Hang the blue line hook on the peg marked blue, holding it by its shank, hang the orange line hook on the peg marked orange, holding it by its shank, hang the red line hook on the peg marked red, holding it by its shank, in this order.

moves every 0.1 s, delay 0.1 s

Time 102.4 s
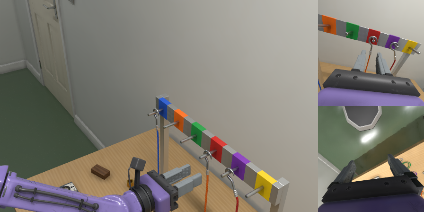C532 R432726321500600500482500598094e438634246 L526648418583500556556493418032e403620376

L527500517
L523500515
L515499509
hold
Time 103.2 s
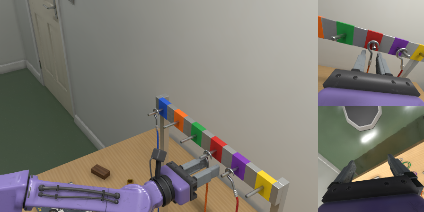C532 R432726321500600500482500598094e438634246 L535648425583500556555493417008e409628378

hold
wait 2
L499497500
L496495498
L488495492
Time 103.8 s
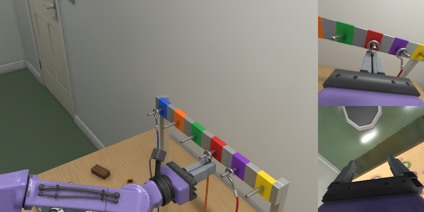C532 R432726321500600500482500598094e438634246 L535648425583500555555493417007e409628378

L478496487e483477493
L468498491
L462498501500499500500
L462499519
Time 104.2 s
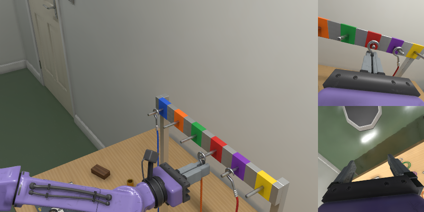C532 R432726321500600500482500598094e438634246 L530647422583500555555493417007e405622377

L464500535
L467501546500499501500
L468501550e474495530
L469500549e474497530
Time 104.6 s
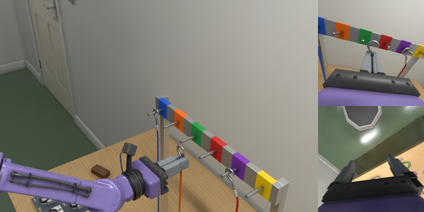C532 R432726321500600500482500598094e438634245 L516647432583500556556493417007e393616386

L470500546e475499529
L475500538
L480501530
L488500518
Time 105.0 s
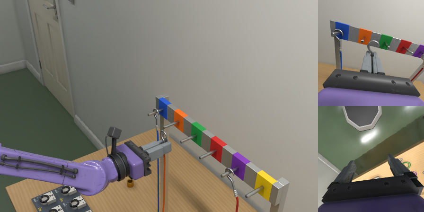C532 R432726321500600500482500598094e438634246 L507647446583500556556494417007e386616394

L494500509
hold
hold
hold
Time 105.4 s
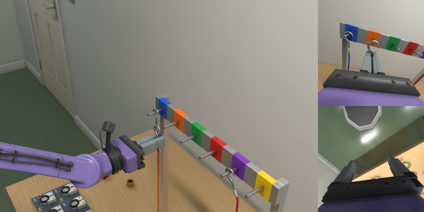C532 R432726321500600500482500598094e438634246 L505647450583500556556494418007e384616396

hold
hold
hold
L509500505501500500500
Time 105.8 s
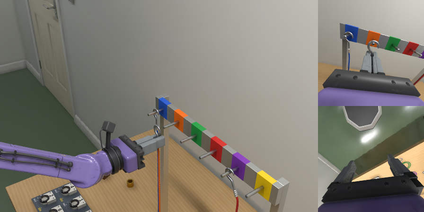C532 R432726321500600500482500598094e438634246 L505647450583500556556494418007e384616396

L518500511
L526500517
L527501518
L521502514
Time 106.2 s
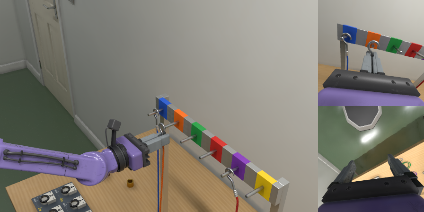C532 R432726321500600500482500598094e438634246 L510647453583500556556494418007e391621397

L512504508
hold
hold
hold
